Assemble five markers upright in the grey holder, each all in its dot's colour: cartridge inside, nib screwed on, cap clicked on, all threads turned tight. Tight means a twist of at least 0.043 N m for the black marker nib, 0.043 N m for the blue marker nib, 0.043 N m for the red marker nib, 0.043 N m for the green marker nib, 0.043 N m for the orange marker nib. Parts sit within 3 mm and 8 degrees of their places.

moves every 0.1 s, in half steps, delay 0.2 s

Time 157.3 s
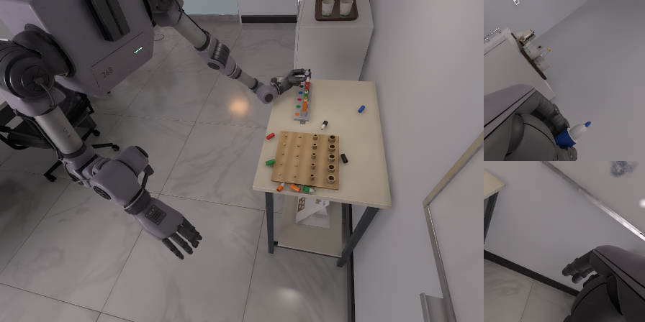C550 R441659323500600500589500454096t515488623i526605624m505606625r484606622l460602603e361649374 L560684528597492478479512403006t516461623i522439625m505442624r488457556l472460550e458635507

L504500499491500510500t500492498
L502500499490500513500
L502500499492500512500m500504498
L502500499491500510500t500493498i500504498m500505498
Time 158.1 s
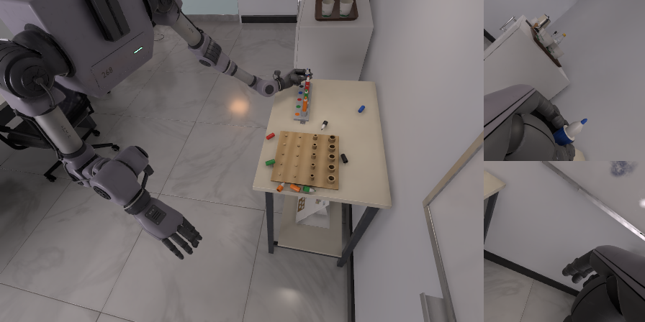C550 R441659323500600500589500454096t515488623i526605624m505606625r484606622l460602603e361649374 L562684528598505479479497402000t515457622i521443623m505446623r488457556l472460550e449635514

hold
L496500500t500499500
Lt500499500i500500499m500500499
Lt500500499i500499500m500499499
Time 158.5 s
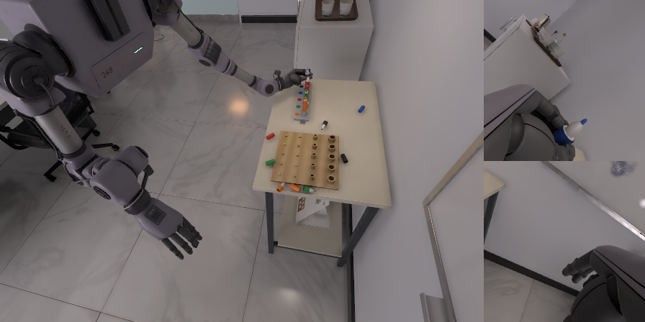C550 R441659323500600500589500454096t515488623i526605624m505606625r484606622l460602603e361649374 L562684528598505479479497402000t515458623i521443624m505445624r488457556l472460550e448635515

Lt500500499
Lt500501500i500498501m500499500
Lt500503500i500497500m500497500
Lt500511501i501492501m500491501r500501503l500501503
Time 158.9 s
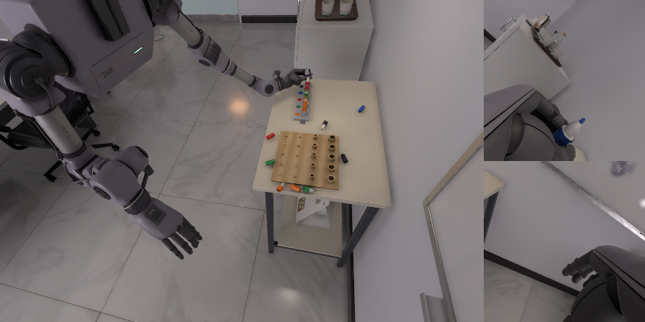C550 R441659323500600500589500454096t515488623i526605624m505606625r484606622l460602603e361649374 L562684528598505479479497402001t515459622i521442624m505444624r488457556l472460550e448635515

Lt500515501i501488501m500486501r500501505l501502505
Lt500513501m500487501r500501505l501503506
Lt500508501i500495501m500494501r500501506l500502506
Lt500504501r500501505
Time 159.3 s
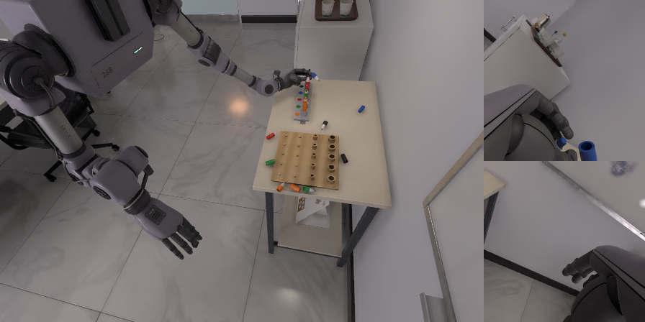C550 R440659323500600500589500454096t515488623i526605624m505606625r484606622l460602603e361649374 L561684528598505479479497402022t515470623i522432625m505433625r488458559l473461554e448635515

L500500500i500501500r500501504l500500503
L498500501m500501500
Lr500501501
L498500501
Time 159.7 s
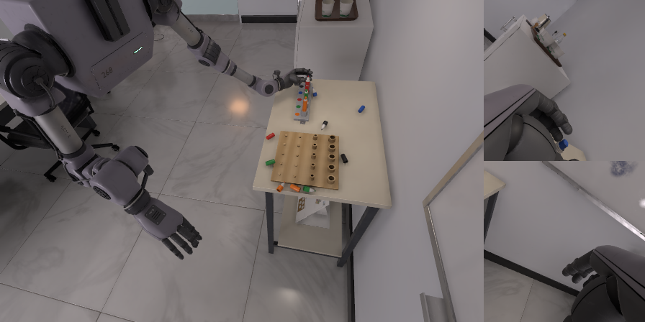C550 R440659323500600500589500454096t515488623i526605624m505606625r484606622l460602603e361649374 L562684528598505479479497402031t515476624i523429626m505429625r489459565l473463559e448635515

L498500501
hold
hold
hold
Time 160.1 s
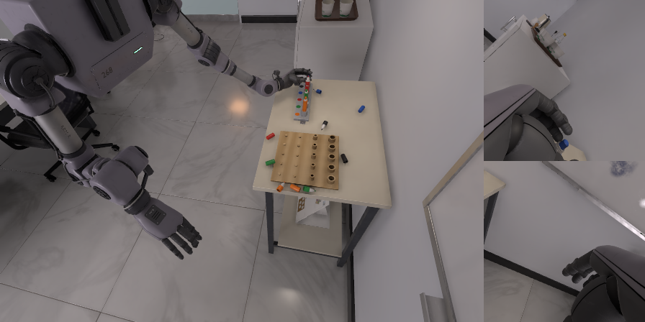C550 R441659323500600500589500454096t515488623i526605624m505606625r484606622l460602603e361649374 L561684528598505479479497402031t515476624i523430625m505430625r489460566l473463559e448635515

hold
hold
hold
hold
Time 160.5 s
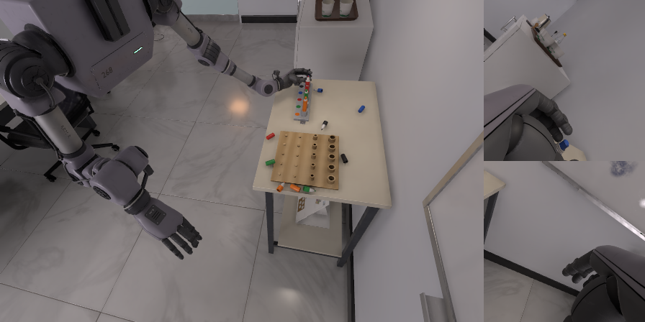C550 R441659323500600500589500454096t515488623i526605624m505606625r484606622l460602603e361649374 L561684528598505479479497402031t515476624i523430625m505430625r489460566l473463559e448635515

hold
hold
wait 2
L500496500
L500478500
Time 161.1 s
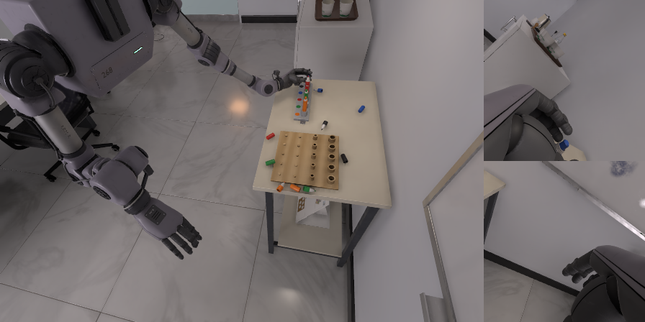C550 R440659323500600500589500454096t515488623i526605624m505606625r484606622l460602603e361649374 L561684528598505479479497402031t515476624i523430625m505430625r489460566l473463559e448635515

L500458500498498501500
L496444500493494503500
L489442494483486507500
L480450488469474514500
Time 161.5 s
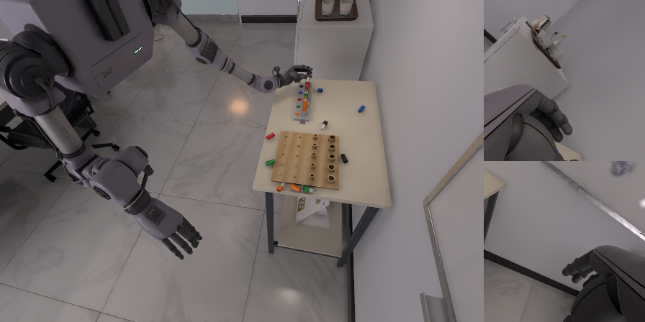C550 R441659323500600500589500454096t515488623i526605624m505606625r484606622l460602603e361649374 L561678528598505480480496402031t515476624i523430625m505430625r489460566l473463559e445635518

L473462487458466519500
L469468486449460524500
L468468485446456526500
L472470483448458527500
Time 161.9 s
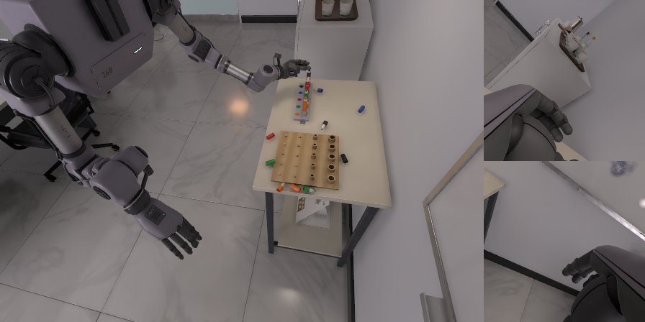C550 R440659323500600500589500454096t515488623i526605624m505606625r484606622l460602603e361649374 L556667526599516499504466406031t515476624i523430625m505430625r489460566l473463559e436634522

L477472485455464522500
L486480492472476515500
L493492498488488507500
hold
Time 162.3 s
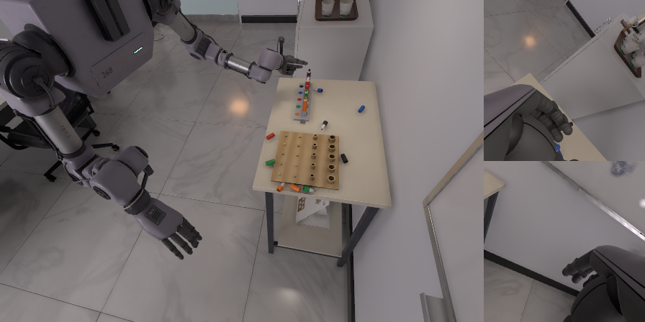C550 R441659323500600500589500454096t515488623i526605624m505606625r484606622l460602603e361649374 L550663524593533514532443424031t515476624i523430625m505430625r489460566l473463559e440632524

hold
hold
B503503500
B510510500
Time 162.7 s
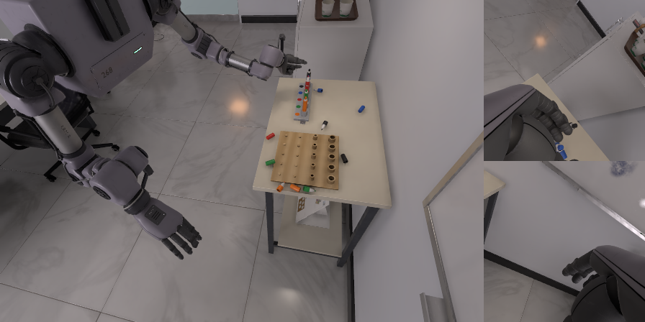C550 R440659323500600500589500454096t515488623i526605624m505606625r484606622l460602603e361649374 L550663524593534516534442426031t515476624i523430625m505430625r489460566l473463559e440631524

B519521499
B528532499
B535540498
B540545498
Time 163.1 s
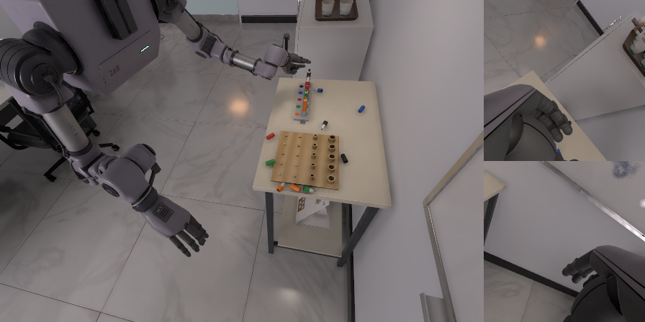C550 R449659326500600500589500454096t515488623i526605624m505606625r484606622l460602603e370649378 L559663527593534516534442426031t515476624i523430625m505430625r489460566l473463559e450632528

B542547498
B542548498
B539545498
B533538499
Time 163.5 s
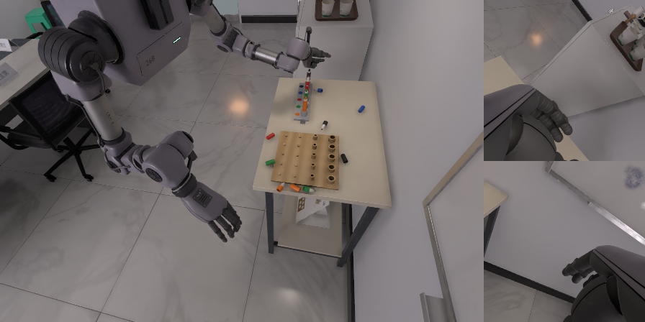C550 R474659335500600500588500453096t515488623i526605624m505606625r484606622l460602603e394649387 L585663536593534515533442426031t515476624i523430625m505430625r489460566l473463559e475632537

B526529499
B518520499
B509510499
hold
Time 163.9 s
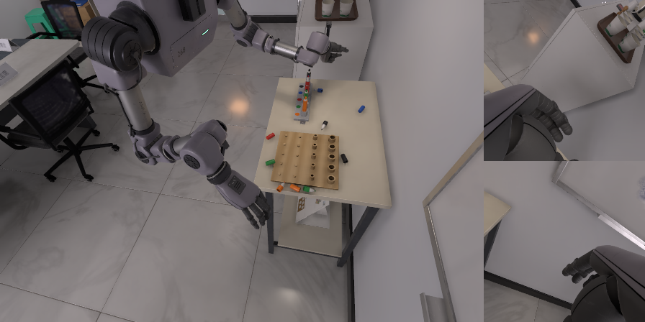C550 R490659342500600500588500453096t515488623i526605624m505606625r484606622l460602603e411649394 L602663542593534515533442425031t515476624i523430625m505430625r489460566l473463559e492632543

hold
hold
hold
hold
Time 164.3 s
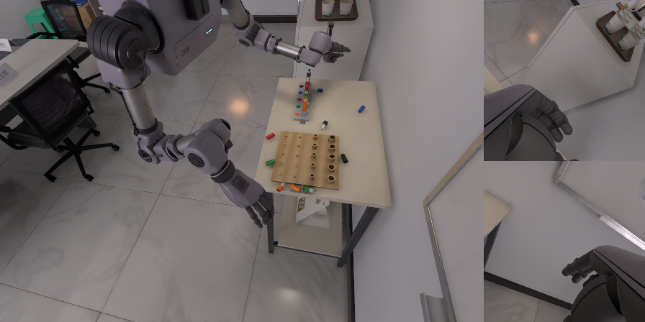C550 R490659342500600500588500453096t515488623i526605624m505606625r484606622l460602603e411649394 L602663541593534515533442426031t515476624i523430625m505430625r489460566l473463559e492632543

L500500500
hold
hold
L492508497486488508500
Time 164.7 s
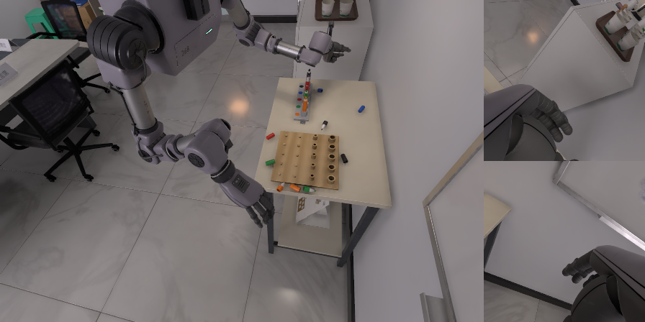C550 R490659342500600500588500453096t515488623i526605624m505606625r484606622l460602603e411649394 L602663542593534515533442425031t515476624i523430625m505430625r489460566l473463559e493632543

L482518492470476516500
L476526488455466522500
L472534488446456527500
L468536489443454531500
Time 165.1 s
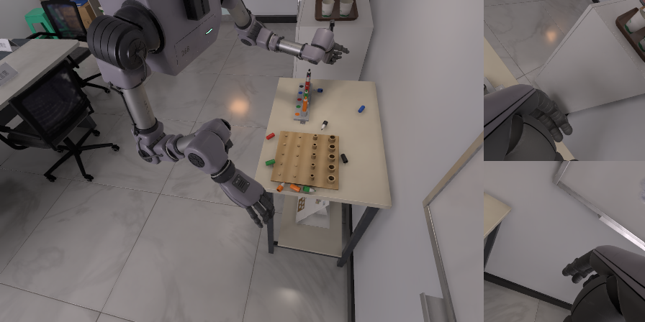C550 R490659342500600500588500453096t515488623i526605624m505606625r484606622l460602603e412649394 L599667540586546520549433444031t515476624i523430625m505430625r489460566l473463559e496630543

L468536489440452532500
L467536492440452532500
L467536493440452532500
L467538492437452531500
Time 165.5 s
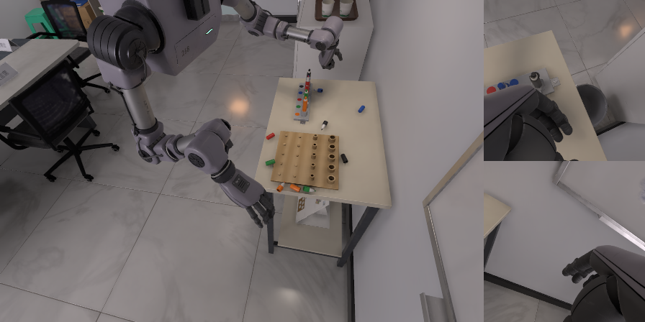C550 R490659342500600500588500453096t515488623i526605624m505606625r484606622l460602603e412649394 L592675538566571522574433493031t515476624i523430625m505430625r489460566l473463559e504620551

L467538493439452530500
L466538496438452533500
L468538495439452530500
L468542495439452530500
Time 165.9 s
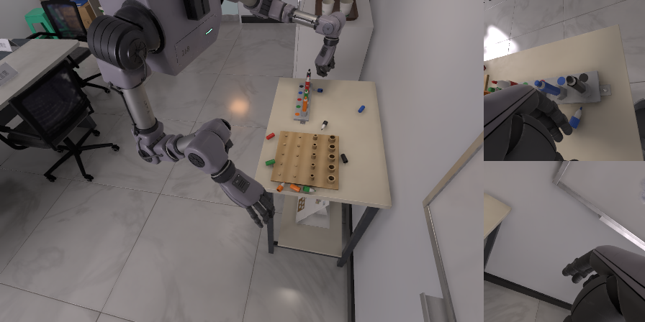C550 R490659342500600500588500453096t515488623i526605624m505606625r484606622l460602603e411649394 L584684536543590506580459545031t515476624i523430625m505430625r489460566l473463559e509608559

L471544496446458527500
L480546497460470520500
L489542498478484511500
L495528498
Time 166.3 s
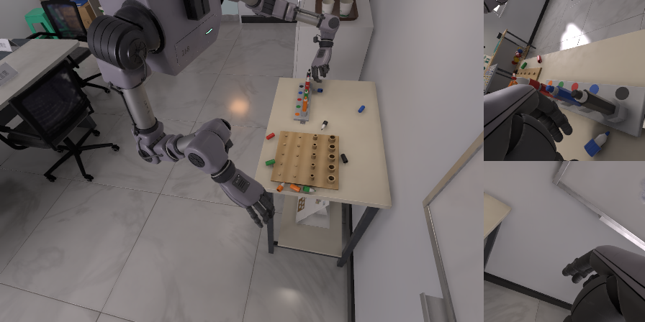C550 R490659342500600500588500453096t515488623i526605624m505606625r484606622l460602603e412649394 L577693534527594481566496575031t515476624i523430625m505430625r489460566l473463559e511610556

L497510499498498501500
hold
hold
hold
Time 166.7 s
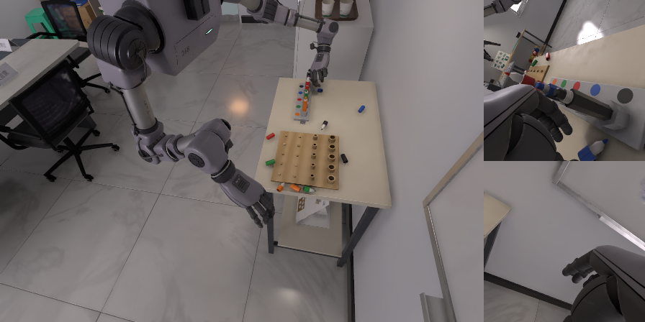C550 R490659342500600500588500453096t515488623i526605624m505606625r484606622l460602603e412649394 L576697534526594478563501577031t515476624i523430625m505430625r489460566l473463559e512613553

hold
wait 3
L501512497
L502526495
L504536494
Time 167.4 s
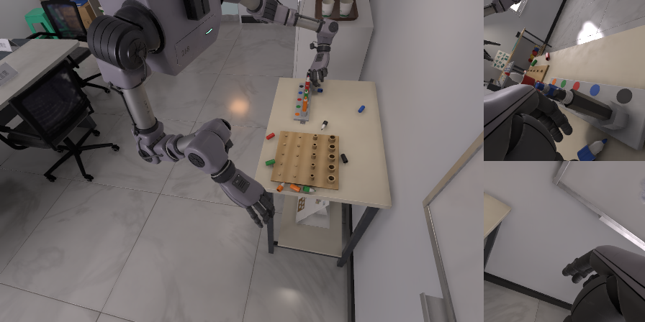C550 R490659342500600500588500453096t515488623i526605624m505606625r484606622l460602603e412649394 L576696534526594478563500577031t515476624i523430625m505430625r489460566l473463559e512613553

L504538494
L505534496
L505528496502500499500
L504518499
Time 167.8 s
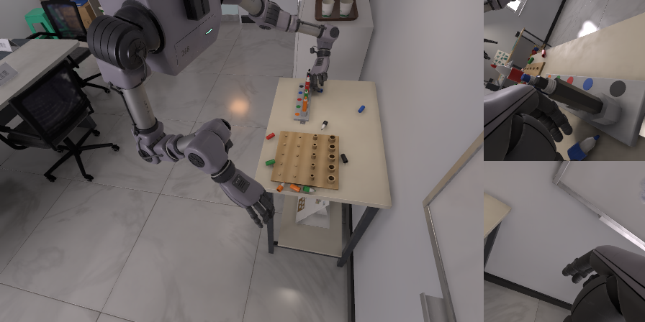C550 R490659342500600500588500453096t515488623i526605624m505606625r484606622l460602603e412649394 L577703533526594478563501577031t515476624i523430625m505430625r489460566l473463559e514618547

hold
hold
Lt500498500i500501500m500502500
Lt500495500i500504500m500505500
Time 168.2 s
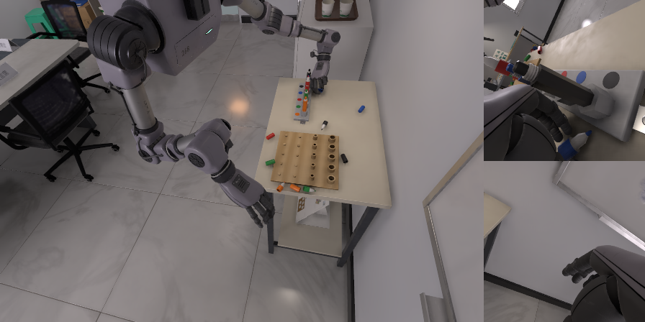C550 R490659342500600500588500453096t515488623i526605624m505606625r484606622l460602603e412649394 L578707533526594478563500577031t515476624i523430625m505430625r489460566l473463559e516620543

Lt500495500m500505500
Lt500495500i500505500m500505500
L500500500t500496500i500505500m500505500
Lt500496500i500505500m500505500
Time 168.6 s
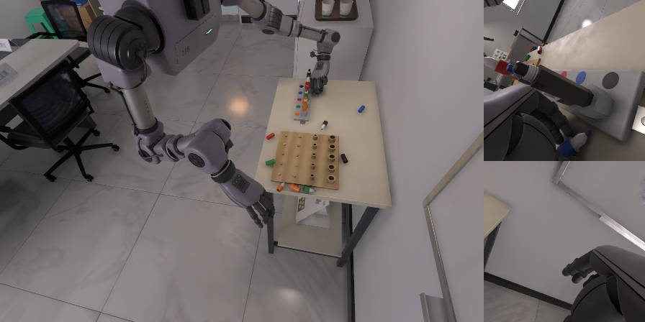C550 R490659342500600500588500453096t515488623i526605624m505606625r484606622l460602603e412649394 L578707533526594478563500577023t515472624i522433625m505435625r489460566l473463559e516620543

Lt500496500i500505500m500505500
Lt500501500i500505500m500500499
Lt500495499i500502500m500502499
Lt501489497i500503499m500504498r500499498l500500498
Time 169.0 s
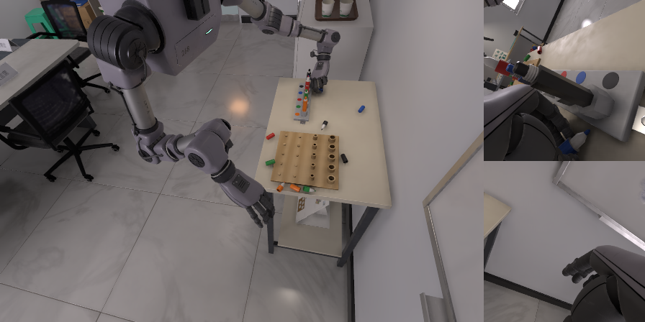C550 R490659342500600500588500453096t515488623i526605624m505606625r484606622l460602603e412649394 L578707533526594479563500577017t515470625i522438626m505439626r489460566l473463559e516620543

Lt502483495i500505498m500507498r500500497
Lm500507497l500500497
L499498498i499508497m500509497r500500497
L500480500r500500497l500500498
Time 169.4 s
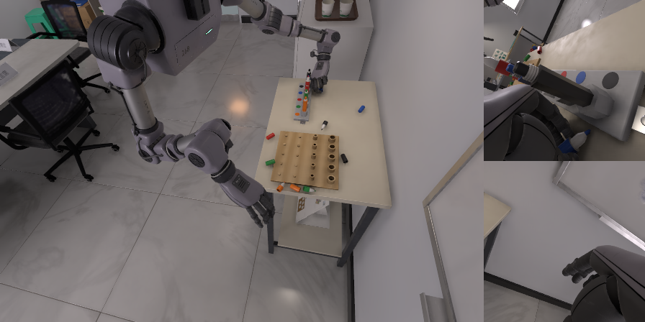C550 R490659342500600500588500453096t515488623i526605624m505606625r484606622l460602603e412649394 L578707533526594479563500577015t515468624i522438626m505439626r489460564l473462558e516620543

L501458502502506499500l500500498
L501438502512526493500t501485495m500508497r500500497l500500498
L503428501523548487500
L505430502532564483500r500499497l500499498
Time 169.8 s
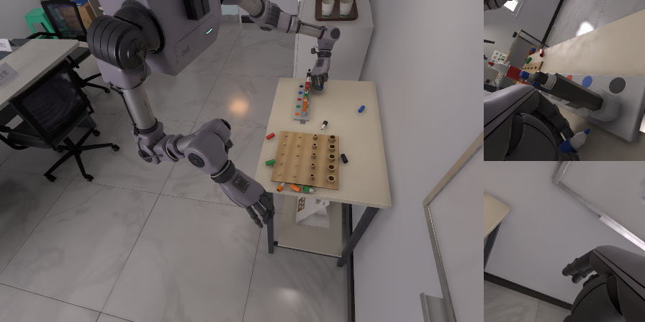C550 R490659342500600500588500453096t515488623i526605624m505606625r484606622l460602603e412649394 L578699533527594480569496572014t515468624i522438625m505439626r489460560l473462555e513617549

L510438509538568481500
L510442513541568480500
L509446518545564478500r500499499l500499498
L506450521549560477500
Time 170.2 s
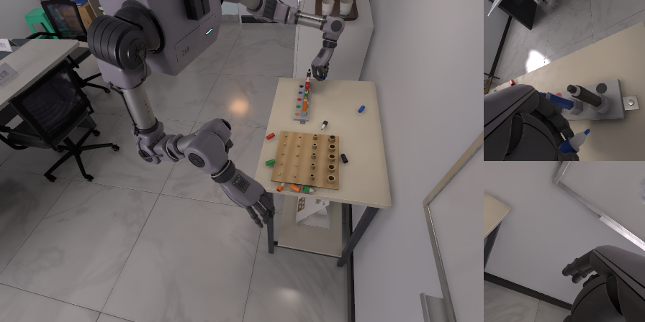C550 R490659342500600500588500453096t515488623i526605624m505606625r484606622l460602603e412649394 L580685535533594491591471529014t515468624i522439625m505439626r488459557l473462553e511612555

L502452521553558475500
L492454523556556472500r500499499l500499499
L480462521553554471500
L463472521552552467500
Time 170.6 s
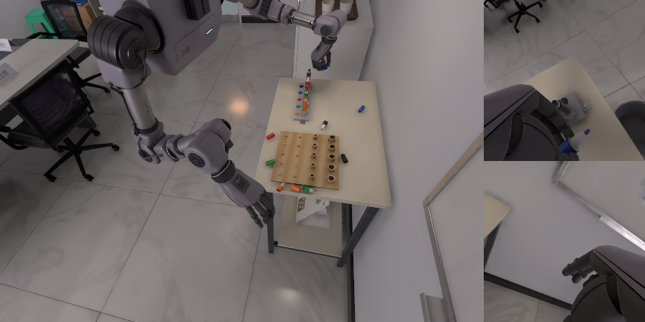C550 R490659342500600500588500453096t515488623i526605624m505606625r484606622l460602603e412649394 L581676539547588506587455481014t515468624i522439625m505439626r488458557l472461551e508611557

L448482516549554466500
L435492510544558464500
L430498508539560463500
L438502507537562462500
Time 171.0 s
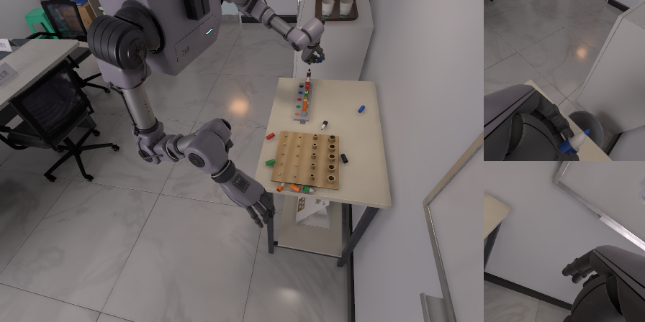C550 R490659342500600500588500453096t515488623i526605624m505606625r484606622l460602603e412649394 L572669543573568510554453430014t515468624i522439625m505439626r488457556l472460551e489608566

L460504507537560462500
L488502507542550458500
L502498506546538452500
L491496493541528450500
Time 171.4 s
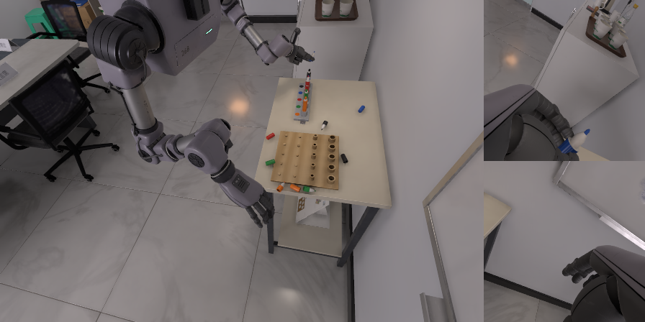C550 R490659342500600500588500453096t515488623i526605624m505606625r484606622l460602603e411649394 L564669544587548493512465407014t515468624i522439625m505439626r488457556l472460551e471607568

L467498483533522453500
L447512474524520458500
L443526469515520468500
L458538476508514482500
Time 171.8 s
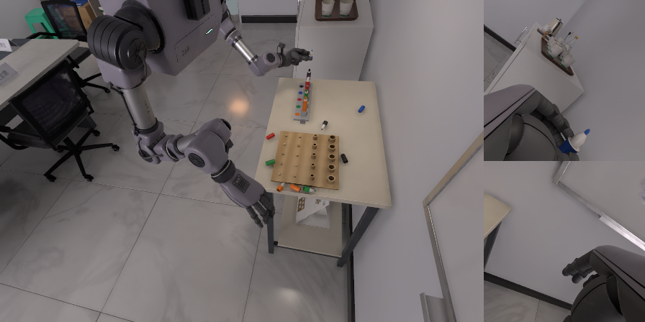C550 R490659342500600500588500453096t515488623i526605624m505606625r484606622l460602603e412649394 L561666541597520485486493401014t515468624i522439625m505439626r488457556l472460551e457615560

L481538490503508492500
L497526499
hold
hold
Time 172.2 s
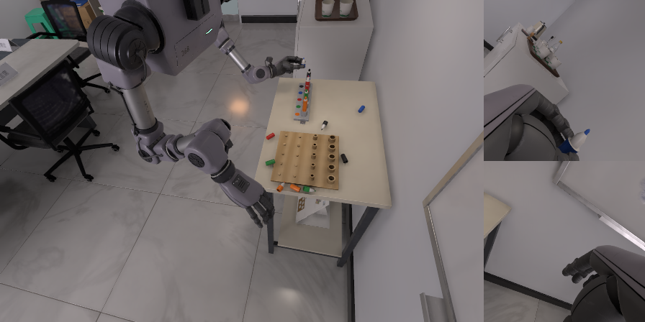C550 R490659342500600500588500453096t515488623i526605624m505606625r484606622l460602603e412649394 L553673536597509478477501403014t515468624i522439625m505439626r488457556l472460551e450621553

hold
hold
L507506491
L516512481503500501500
L520514475505500502500
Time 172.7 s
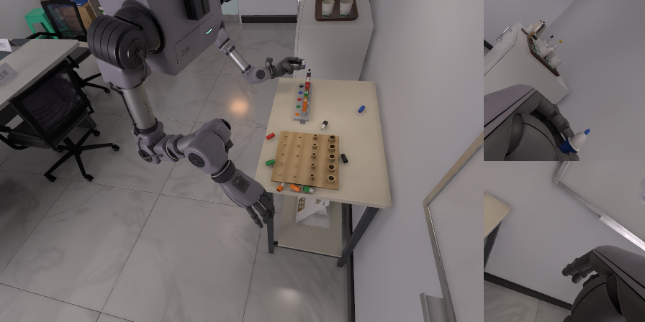C550 R490659342500600500588500453096t515488623i526605624m505606625r484606622l460602603e412649394 L553673537597509477477500403014t515468624i522439625m505439626r488457556l472460551e450621552

L520514475505498502500
L517514476503498503500
L517514476503500503500
L511512485
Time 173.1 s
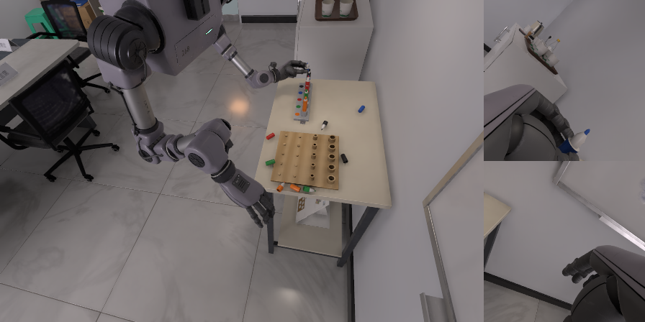C550 R490659342500600500588500453096t515488623i526605624m505606625r484606622l460602603e412649394 L558677531597511479478503402014t515468624i522439625m505439626r488457556l472460551e452628546

L505512496
L499514503
L498514501
L500512500
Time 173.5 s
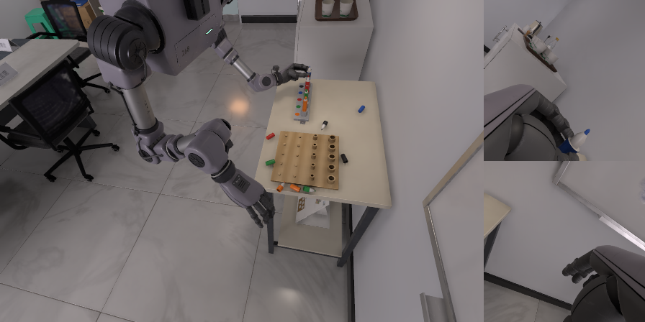C550 R490659342500600500588500453096t515488623i526605624m505606625r484606622l460602603e412649394 L559679529597512478478504403014t515468624i522439625m505439626r488457556l472460551e453630544

L502510499
L500510500
L500510500
L500506500
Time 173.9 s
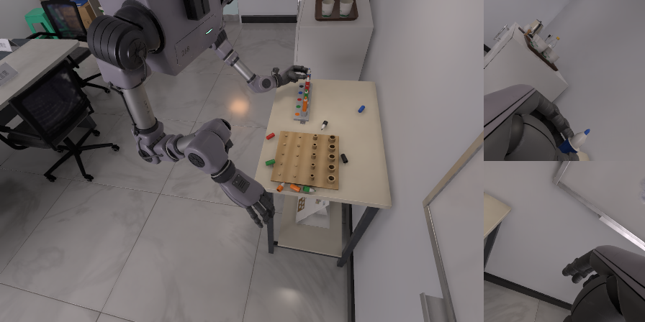C550 R490659342500600500588500453096t515488623i526605624m505606625r484606622l460602603e412649394 L559682529597512478478504403014t515468624i522439625m505439626r488457556l472460551e453631543

L500502500
hold
hold
L500500500500498500500t500492498i500503499m500504498
Lt499500500i500501500m500501500
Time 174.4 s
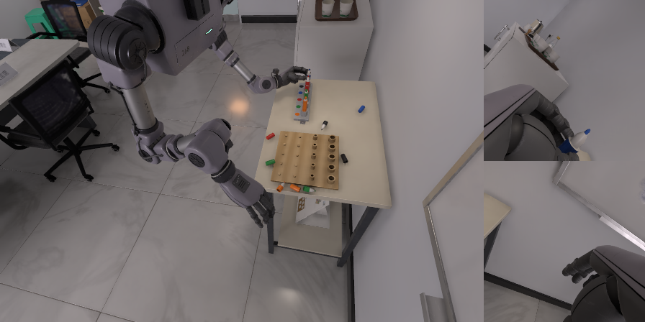C550 R490659342500600500588500453096t515488623i526605624m505606625r484606622l460602603e412649394 L559683529597512478478504403014t515468624i522439625m505439626r488457556l472460551e453631542

L499500498500496500500t500501500i500499500m500499500
hold
L499500498500496500500t500500499i500499500m500499500
L500496500t500501500i500499500m500499500
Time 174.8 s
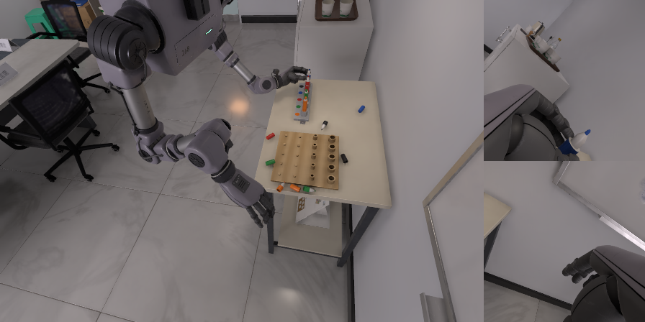C550 R490659342500600500588500453096t515488623i526605624m505606625r484606622l460602603e412649394 L559683529597512480480504402017t515470625i522437625m505438626r488457556l472460551e453632541

L500480500t500505500i500495500m500495500
L500460500t500507500i501493500m500492499r500502505l500501504
L500440500t500505500r500501505
L502432499492496497500i500497500m500496500r500500506l500501505
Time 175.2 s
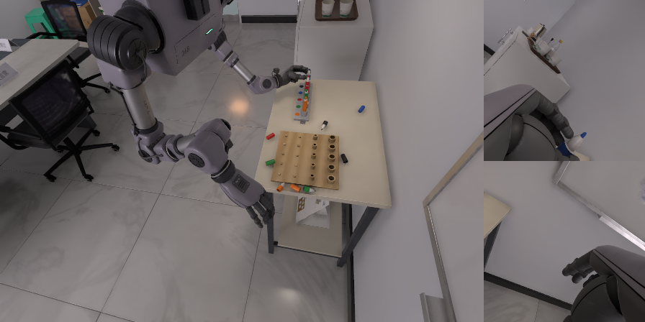C550 R490659342500600500588500453096t515488623i526605624m505606625r484606622l460602603e412649394 L559678529598512482481504402026t515474624i522433625m505434626r488458557l472460551e452631542

L506430493470488488500m500499500r500501506l500501505
L511434485446482478500
L512448480433476472500l500501503
L512460480427474468500r500500502
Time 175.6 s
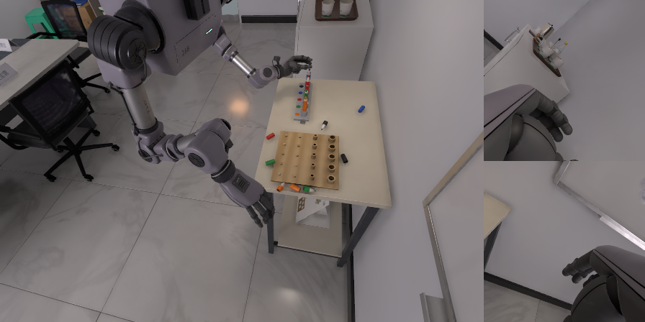C550 R490659342500600500588500453096t515488623i526605624m505606625r484606622l460602603e412649394 L560664528599502487488485402032t515476624i523430625m505430625r489460564l473462558e450628545

L509470484427472468500r500500501
L509476486430472469500
L508480486430470469500
L505482485428470470500
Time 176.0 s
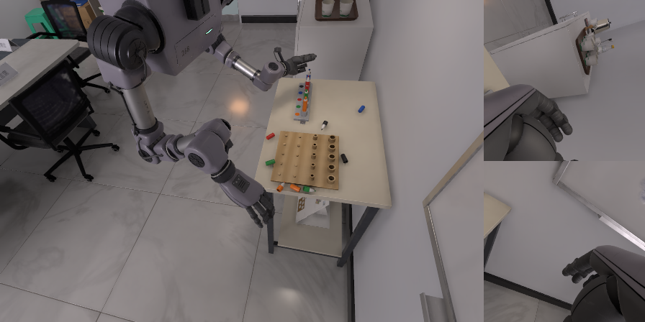C550 R490659342500600500588500453096t515488623i526605624m505606625r484606622l460602603e412649394 L562656526598481509497444417032t515476624i523430625m505430625r489460566l473462559e450633538

L502488484429468472500
L502496482430468474500
L501502476428468475500
L502508471429468476500
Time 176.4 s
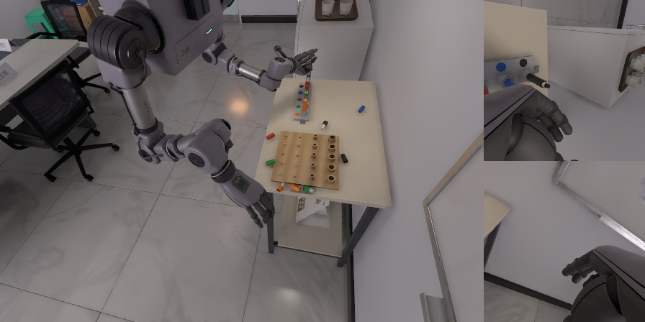C550 R490659342500600500588500453096t515488623i526605624m505606625r484606622l460602603e412649394 L563653523585476547495408462032t515476624i523430625m505430625r489460566l473462559e453641524

L501516463427466479500
L502524456428466481500
L503530447429466483500
L505534440427466483500
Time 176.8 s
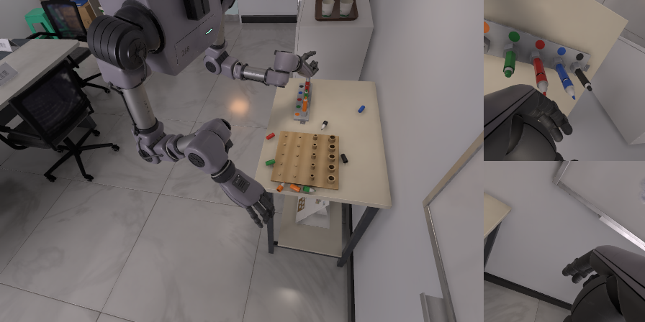C550 R490659342500600500588500453096t515488623i526605624m505606625r484606622l460602603e412649394 L562656518570492571484401505032t515476624i523430625m505430625r489460566l473462559e456645514

L508538432425466484500
L512540427426466486500
L515542423428466485500
L518544420428464485500
